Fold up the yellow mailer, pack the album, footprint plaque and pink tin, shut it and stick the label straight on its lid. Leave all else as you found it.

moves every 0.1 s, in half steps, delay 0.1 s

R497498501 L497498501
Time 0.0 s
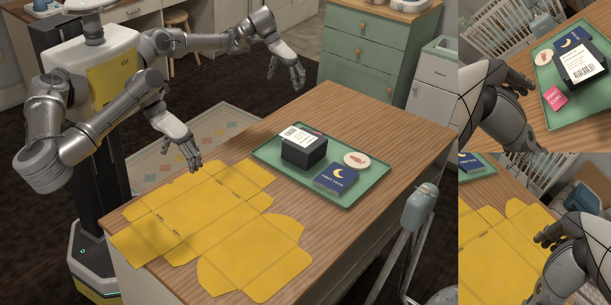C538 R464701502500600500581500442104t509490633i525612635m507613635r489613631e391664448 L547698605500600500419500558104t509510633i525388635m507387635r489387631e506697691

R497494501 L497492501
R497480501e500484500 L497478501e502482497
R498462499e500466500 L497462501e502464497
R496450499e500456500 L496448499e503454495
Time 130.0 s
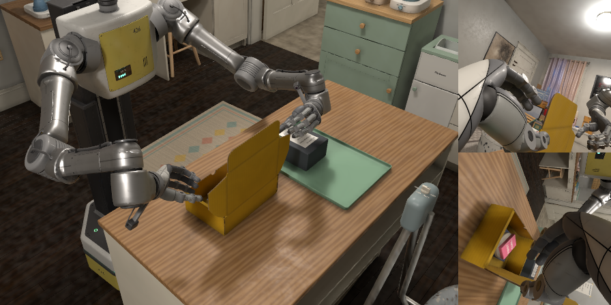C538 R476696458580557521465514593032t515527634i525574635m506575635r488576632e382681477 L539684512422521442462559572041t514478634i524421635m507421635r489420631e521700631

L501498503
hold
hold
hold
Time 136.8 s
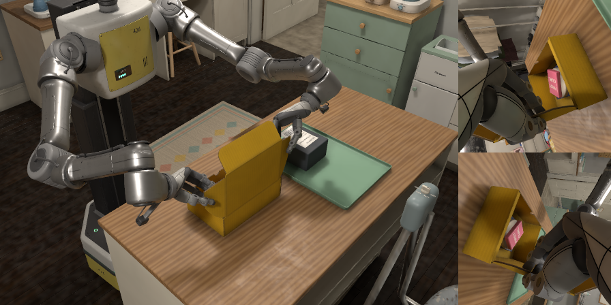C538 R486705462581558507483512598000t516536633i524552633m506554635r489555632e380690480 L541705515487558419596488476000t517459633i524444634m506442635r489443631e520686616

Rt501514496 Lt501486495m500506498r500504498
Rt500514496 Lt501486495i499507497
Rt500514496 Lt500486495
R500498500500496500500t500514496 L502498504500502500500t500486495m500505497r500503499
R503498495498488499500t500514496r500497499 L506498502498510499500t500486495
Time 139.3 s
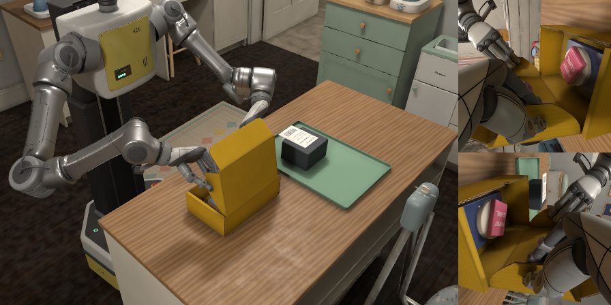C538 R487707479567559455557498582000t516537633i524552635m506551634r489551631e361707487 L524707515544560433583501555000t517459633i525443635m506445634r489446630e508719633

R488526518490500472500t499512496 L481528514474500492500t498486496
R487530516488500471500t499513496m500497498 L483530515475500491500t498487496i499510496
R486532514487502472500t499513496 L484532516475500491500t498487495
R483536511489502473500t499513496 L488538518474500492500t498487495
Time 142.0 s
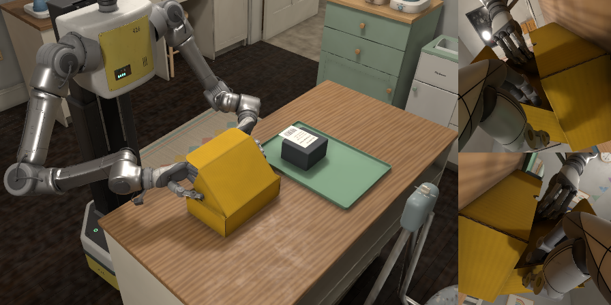C538 R480720484582517446556488582000t516536633i524550634m506552634r489554631e341729509 L518720522552522417583512555038t514477634i525423635m506423635r489422631e487741653

Rt498514495 L493498510
Rt498513495i499496498 L481498526
Rt498513496 L470498538
Rt498513496 L468496541
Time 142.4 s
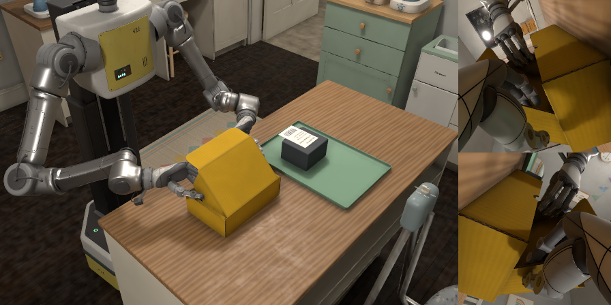C538 R480720484582517446556488582000t516536633i524551634m506552634r489554631e341729509 L517720524552522417583512555038t514476634i525422635m506422635r489422631e486742655

Rt498513496 L468496541
Rt498513496 L469498539e473514530
Rt498513496 L481492547506502506500t499503500i500497500m501496500r500497500e490506529
Rt498513496 L505480558514504514500t499507500i500493500m501493500r500493500e528486533
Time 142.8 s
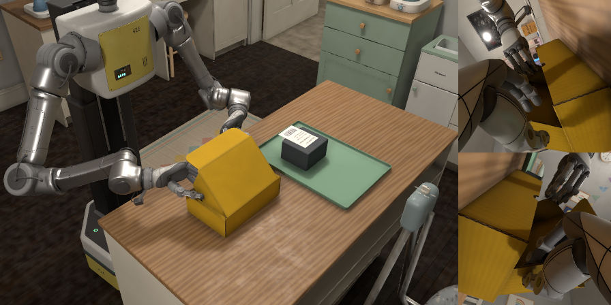C538 R480720484582517446556488582000t516536633i524550634m506552634r489554631e341729509 L510720533552522417583512555038t514476634i525422635m506422635r489422631e480745662

Rt498515496m500495498 L521472562527506525500t498510500i500491500m500490500r500490500e565466529
Rt498514496 L524468557537508534500t498511499i500490500m500490500r500489500e588450513
Rt498514496i499495499 L522460546543506540500t498511499i500489500m500489500r500489500e597438492
Rt498514495 L523448534545504544500t498511500i500489500m500489500r500490500e600426475
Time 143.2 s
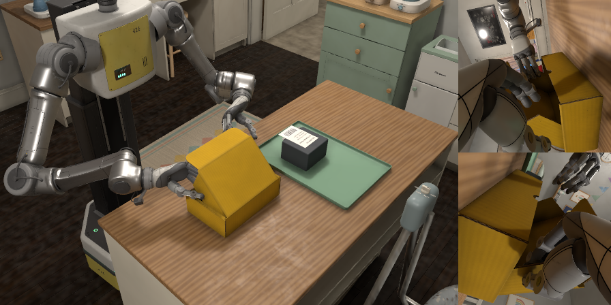C538 R480720484582517446556488582000t516536634i524551634m507552635r489554631e341729509 L512715547541549423582517554061t512488634i525411635m507410635r488409631e495736667

Rt498514496 L520436520544500546500t498510500i500490500m500490500r500491500
Rt498514496 L517428504544498546500t499506500r500494500
Rt498515496 L513424492542494545500
Rt498515495 L511422483542490545500
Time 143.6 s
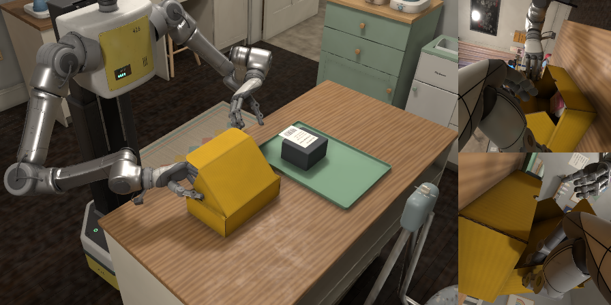C538 R480720484582517446556488582000t516536634i525550634m507552635r489554631e341729510 L515705551522578441576525560083t511499634i525399635m507399635r488399631e510723660

Rt498515495 L506424473541484544500
Rt498515495 L500428464539480543500
Rt498515495 L489442455537474539500e519434417
Rt498515495 L478458442535470538500
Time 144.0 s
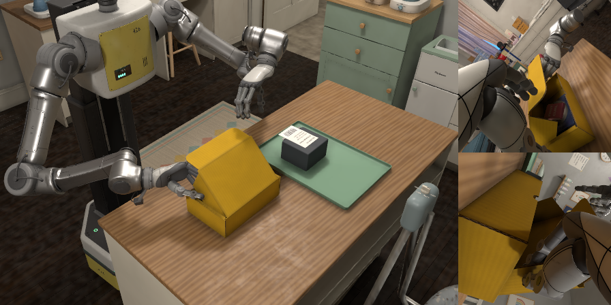C538 R480720484582517446557488582000t516536634i525550634m507552635r489554631e341729510 L515688545494596472557526578084t510499634i525399635m507399635r488398631e523701640

Rt498515495 L468478436534466535500
Rt498515495 L462496434535460530500
Rt498515495 L460510437531456525500
Rt498515495i498495497 L461516440529452522500
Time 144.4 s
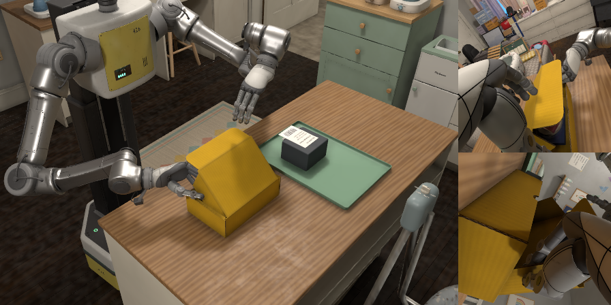C538 R480720484582517446556488582000t516536634i525550634m507552635r489554631e341729510 L509685534476597492532516593084t510499634i525399635m507399635r488398631e522695628

Rt498515495 L461516443528450519500
Rt498515495 L460518445526448515500
Rt498515495i499495498 L462516446527448511500
Rt498514495 L464516450527446506500
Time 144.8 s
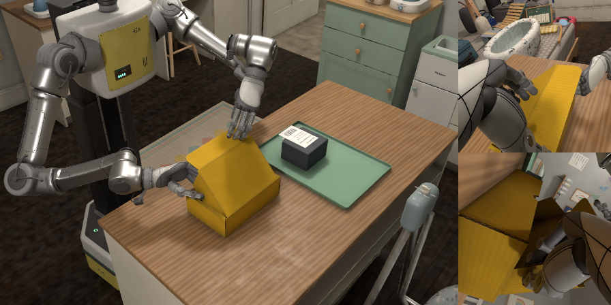C538 R480720484582517446556488582000t516536634i524550634m507552635r489554631e341729510 L500688521463593502495496600084t510499634i525399635m507399635r488398631e518692617

Rt498514495 L464516452525446502500e463488440
Rt498514495 L464514452524446499500e471474447
Rt498515495 L459516449521452497500e488446456
Rt498515496 L453518440514466497500e494428458
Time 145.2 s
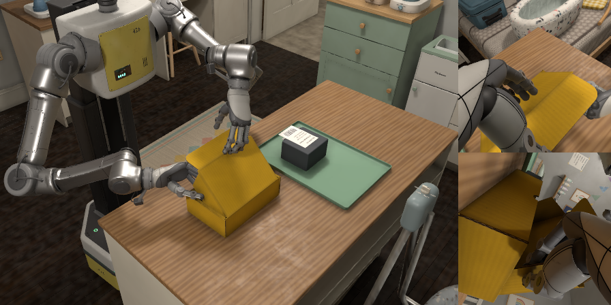C538 R480720484582517446556488582000t516536634i524550634m507552635r489554631e341729510 L491692508458590505453474585084t510499634i525399635m507399635r488398631e511684602

Rt498515496 L462516448507482497500e492442466
Rt498515495 L481506475e494472484
Rt498515495
Rt498514495 L499498504
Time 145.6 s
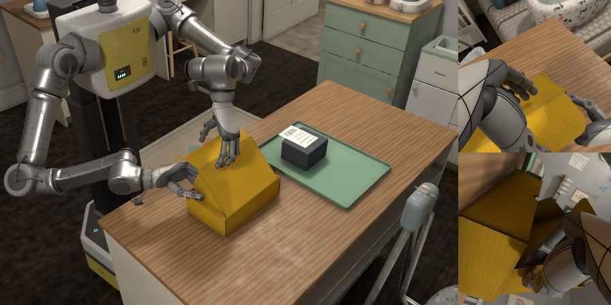C538 R480720484582517446556488582000t516536634i524550634m507552635r489555631e341729510 L485694499459591505443470577084t510499634i525399635m507399635r488398631e510676598

Rt498514495 L501500503499500502500
Rt498515495
Rt498515495
Rt498514495
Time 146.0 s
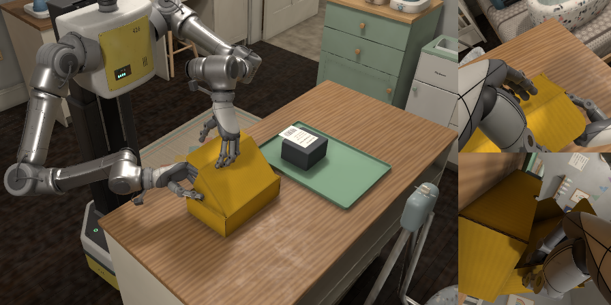C538 R480720484582517446556488582000t516536634i524550634m507552635r489554631e341729510 L485695499458591504443470577084t510499634i525399635m507399635r488398631e510677598

Rt498511497i499496499m499497499r500496498
Rt499504499i500499499m500499499r500499499 L500504500506500506500
Rt500499500i500501500m500501500r500501500 L501512498511500512500e496482488
L502516497513498513500e498476489
R497498505i500501500m500501500r500501500 L504514498511498512500e497480491
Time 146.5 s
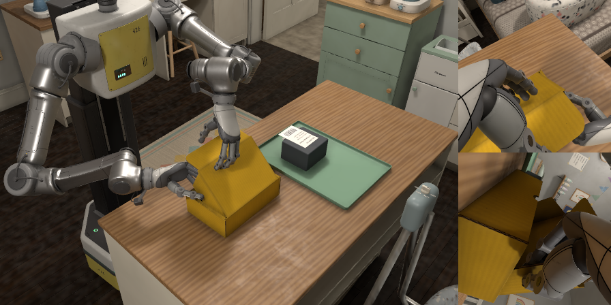C538 R480720484582517446556488582001t516535634i525551634m507553635r489555631e341729510 L485696499454588508445464576084t510499634i525399635m507399635r488398631e510675597

R480498520t500499500i500501500m500501500r500501500 L502506501507500507500e496488492
R461498534t500497500i500503500m500503500r500503500 L499504504
R452498540t499494500i500510501m500508500r500508500
R453500541t499492500i500516501m500513500r500509499
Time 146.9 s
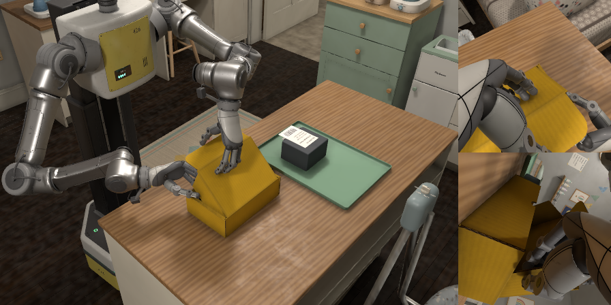C538 R476720487582517446556488582004t516533634i525553634m507555635r489558631e337730513 L486698498449585513447457573084t510499634i525399635m507399635r488398631e510672596

R453500541t498490500i500518501m500514500r500509500
R453498534502500501500t500501500i500505500m500505500r500504501e455498528 Lm499501501
R445492504512498508500t500500501i500502500m500503500r500505501e447464493
R434484473523498516500t500498500i500503500m500505500r499506500e434420451
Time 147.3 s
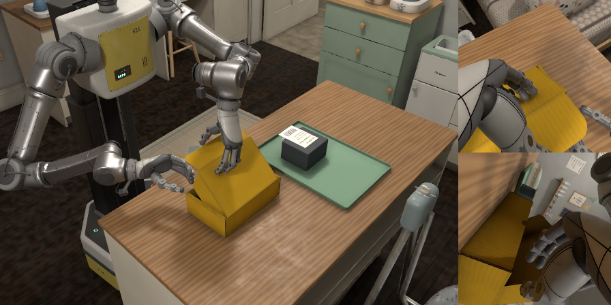C538 R465720495582518446557487582029t514525634i525570635m507569635r489568631e327731520 L486698499449585513447457573085t510499634i525399635m507398635r488398631e510672596

R433478456537498524500t499492500i500509500m500509500r499509500e436386424
R443478448547498531500t498490499i500511500m500510500r500510500e454368414 Lm499501500
R469480438549500535500t498489500i500511500m500510500r500511500e488370410
R498484427548502537500t498489500i500511500m500511500r500511500e527392412
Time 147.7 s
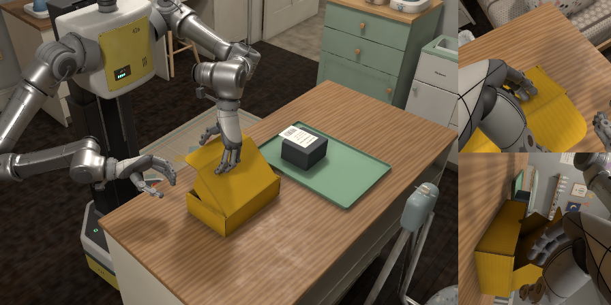C538 R450718485576549457559475577045t513518634i525579635m507579635r489579631e314702502 L485698498449585513447457573085t510499634i525399635m506399636r488398631e510672596

R530488422548506537500t498489500i500510500m500511500r500511500
R555492424548510537500t498489500i500511500m500511500r500511500
R569498428544512539500t498489500i500511500m500510500r500511500
R575500427541516539500t498490500i500511500m500511500r500511500
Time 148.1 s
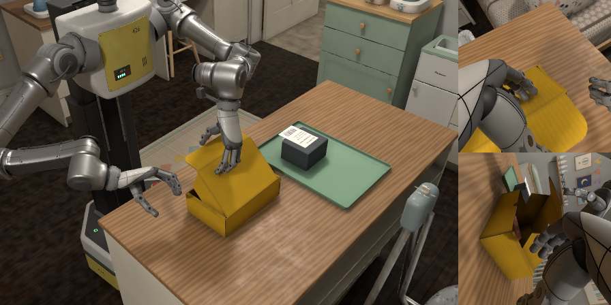C538 R456718471560576474569468565069t511506634i525591635m507591635r489592632e326693489 L486698498449585513447457573084t510499634i525399635m506399635r488398631e510673596

R576500426538520540500t498490499i500510500m500511500r500510500
R579502428534522539500t499492499i500510500m500511500r500510500
R588510443528526540500i500509500m500510500r500510500
R593518465522528539500i500505500m500507500r500508500
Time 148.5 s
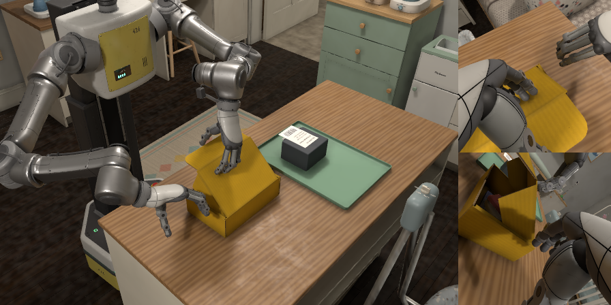C538 R473720453528596496587476544100t509491633i525608635m507607635r488607632e364686478 L486698498449585513447457573084t510499634i525399635m506399635r488398631e510673596

R588526508517530540500i500503499
R580534549511530538500
R569538573503520524500
R557538576
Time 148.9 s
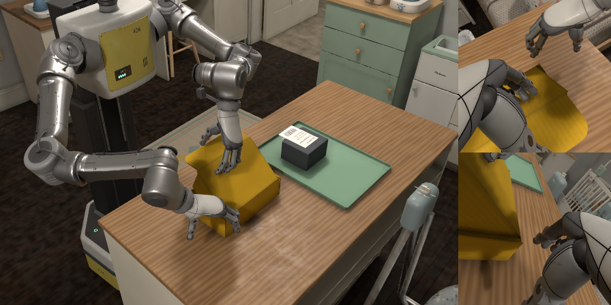C538 R490726457500600506597499522104t509490633i525608636m507612635r488614632e387684479 L486698499449585513447457573084t510499634i525399635m506399635r488398631e510672596

R531524554
R504510529
R492500516
R491498511
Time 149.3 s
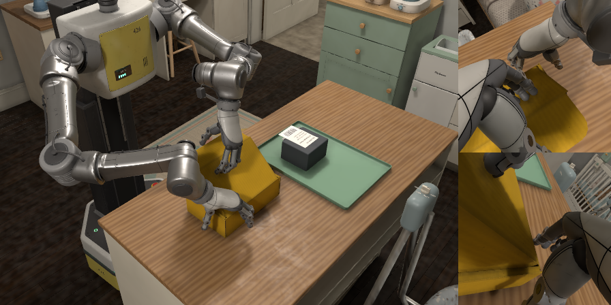C538 R495730466499600505598500521104t509490633i525608636m507612635r488614632e387688480 L486698499449585513447457573085t510499634i525399635m506398635r488398631e510672596

R494498508
hold
Lm501501500
hold
L498500503498500499500
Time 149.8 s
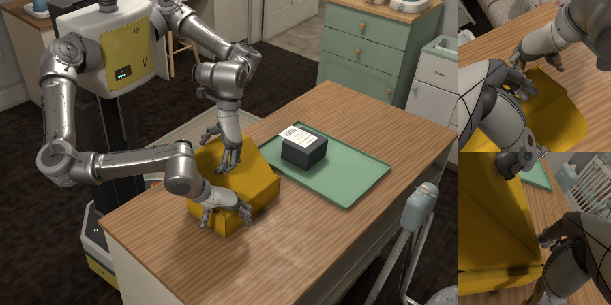C538 R495730467499600505598500521104t509490633i524608636m507612635r488614632e387688480 L486698499449585513447457573085t510499634i525399635m506398635r488398631e510672596

R496498507 L496504507493500493500
R493498510500502500500 L492508512487500487500
Ri501505498 L491510513484502484500
Ri501506498 L495510511484502484500
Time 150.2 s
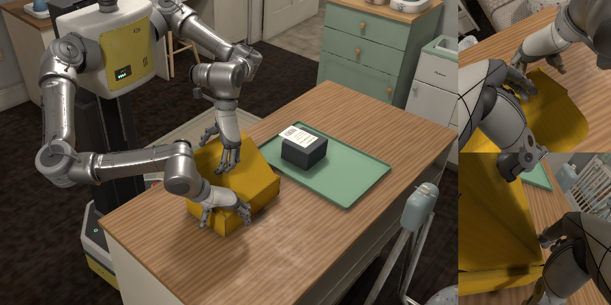C538 R494730468499600505598500521104t509490633i524608636m507612635r488614632e386688480 L485699499454588509444464575084t510499634i525399635m507399635r488398631e511675598

Ri501507498 L497512508484500484500m499500500
Ri501507498 L498514503482500483500
Ri500503499 L502518501482500483500
Ri500499500 L507520497486500486500
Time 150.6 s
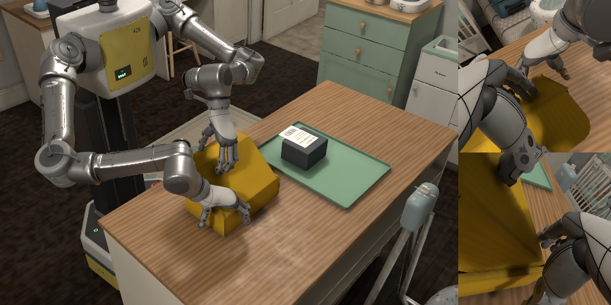C538 R494730468499600505598500520104t509490633i525615634m507612635r488614632e385688480 L485703499467594496441483579085t510500634i525399635m506399635r488398631e513681603

Ri500498501 L512522493489500488500
R499498502 L514524490492500490500
L515524488494500494500t501496501
L517526489495500497500
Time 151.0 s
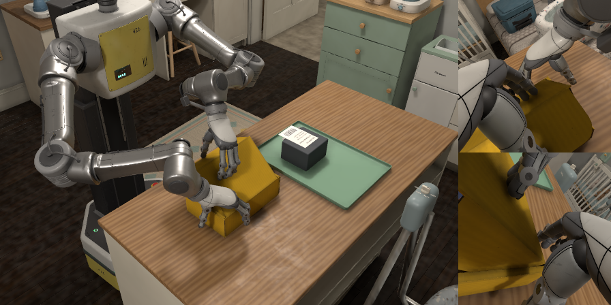C538 R494730468499600505598500520104t509490633i525613635m507612635r488614632e386688480 L487707498474596490440493580088t510503633i525399635m506399635r488398631e513684604

L513528492493500496500t501493501
L509530497491500492500t501494501i500501500r500501500
L507530500489500488500t501491501i500503500m500503500r500504500
L504528501487500487500t500490501i500504500m500504500r500506500
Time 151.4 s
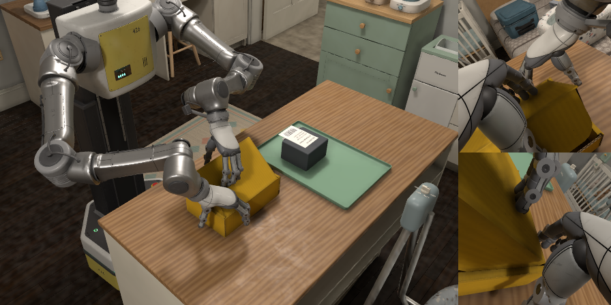C538 R494730468499600505598500520104t509490633i525613635m507612635r488614632e386688480 L489712495478597485440499580089t510504633i525399635m506398635r488398631e512688606

L503516502t500490501r500501500
Lt500491502m500502501r500501500
Lt500493501
Lt500496501i500500501m499501501
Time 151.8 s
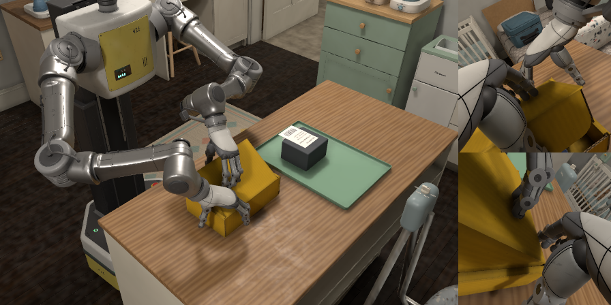C538 R494730468499600505598500520104t509490633i525613635m507612635r488614632e386688480 L490715495485597480441507580084t510500634i525402635m507399635r489402631e512691608

L502504501t499497500i500499500
L502506501500500500500t499498500
L499510504494500494500t500493500i500502500m500503500r500501500e503506507
L500516507489500491500t500492501
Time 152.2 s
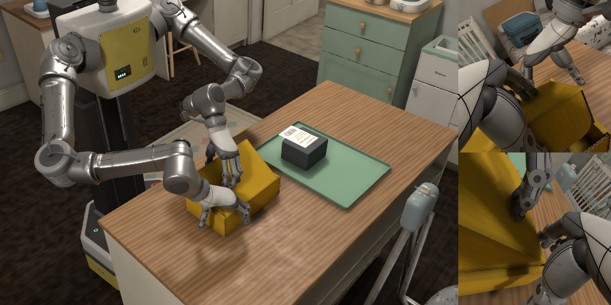C538 R494730468499600505598500520104t509490633i525613635m507612635r488614632e386688480 L490716495485597479441509580086t510502634i525401635m506399635r489402631e512691608

L499520509487500487500t500491501m500504500
L496520509489500488500t499494501m500502500
L496516507t499497500i499500500
L496512507502500504500t499498500m500501500
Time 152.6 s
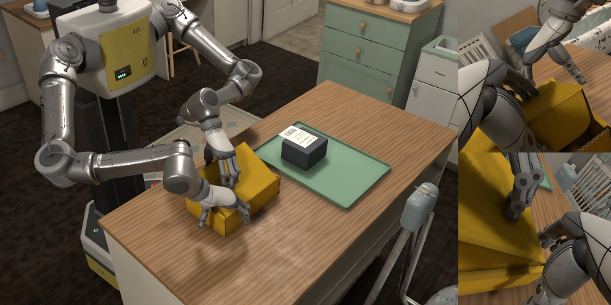C538 R494730468499600505598500520104t509490633i525613635m507612635r488614632e386688480 L489719496494595471442521579083t510500634i525402636m507399635r489402631e512696611

L496512507509500508500t500499500i500501500m500501500
L496512507513500513500t500499500i501500500m500501500r500501500
L493512507516500516500t500499500m500501500r500501500
L489514509515500517500
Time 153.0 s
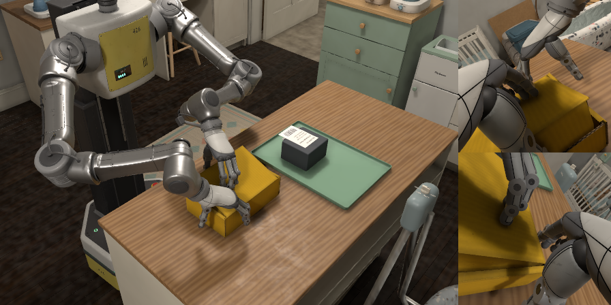C538 R494730468499600505598500520104t509490633i525613635m507612635r488614632e386688480 L488721497488597477441511580087t510501634i526402636m507396634r489399630e512696610

L489516509515500517500i500499500m500502501r500502501
L493516507516500516500t500502500i500497500m500500501r500500501
Lt499505500i499493500m500496501r500496501
L498504503504500505500t499504500i499493500r500494500
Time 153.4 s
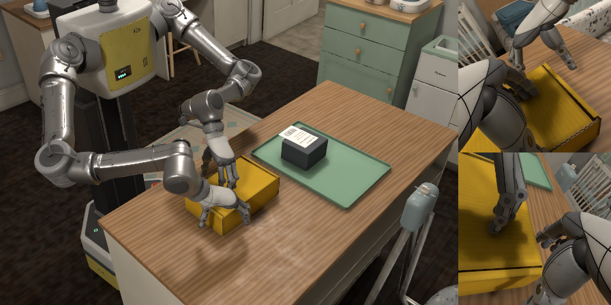C538 R494730468499600505598500520104t509490633i525613635m507612635r488614632e385688480 L486723498479597485440500580091t510504634i525398636m507395635r489397631e511695609

Lt500501500m500496500r500493500
Li500498500r499493500
R499492502 L502500501m499497500r499495500
R497462501 L506464506
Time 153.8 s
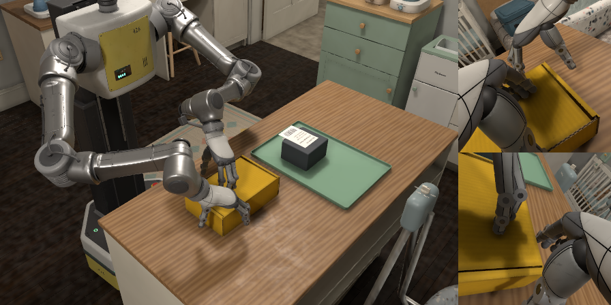C538 R494730468499600505598500520104t509490633i525613635m507612635r488614632e385688480 L486723499479597485440499580096t510505634i525393636m507392635r489392631e511695609

R490428501e499460487 L514424514e522452496
R474414502 L529410532t500501500m500501500r500502500
R457418500 L539422545m501502500r500503500
R449424497 L530454534
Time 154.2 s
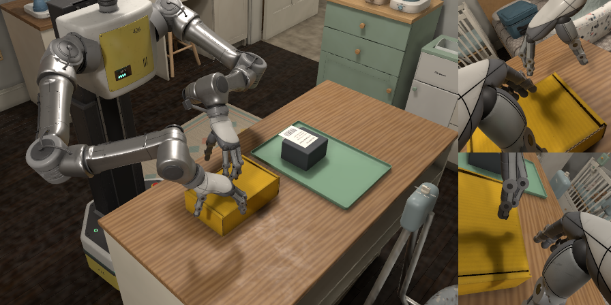C538 R490716467499600505598500520104t509490633i525613635m507612635r488614632e383682478 L490709503478596486440498580097t509505634i525393636m506391635r488390631e516688610

R447432496
R464458496
hold
hold
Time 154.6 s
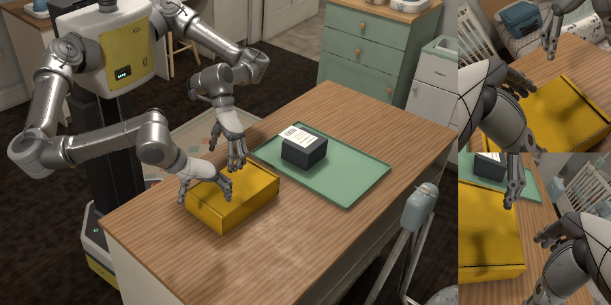C538 R481705466500600505598499520104t509490633i525613635m507612635r488614632e374675475 L493705505478596486440498580097t509506634i525393636m507392635r488391631e519685613

L501498506
hold
hold
hold
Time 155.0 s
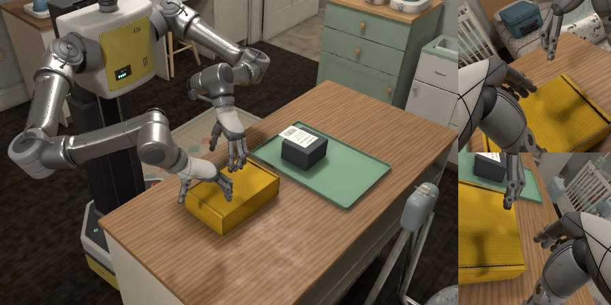C538 R481705466499600505598500520104t509490633i525613635m507612635r488614632e374675475 L493705506478596486440498580097t509506634i525393636m507392635r488391631e519685613

R498498503 L499498502
L499498502
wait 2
B500500501
B499496511
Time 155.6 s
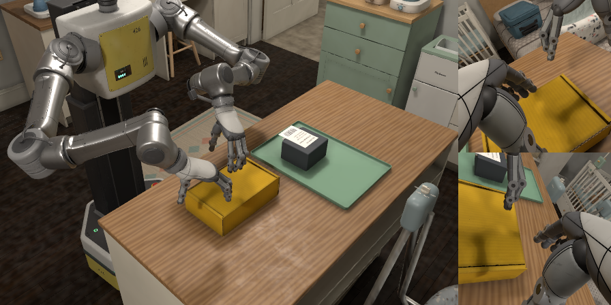C538 R481705466499600505598500520104t509490633i525613635m507612635r488614632e374675475 L493705505478596486440498580097t509506634i525393636m507392635r488391631e519685613

B498489527
B497481544
B497477555
B497476558
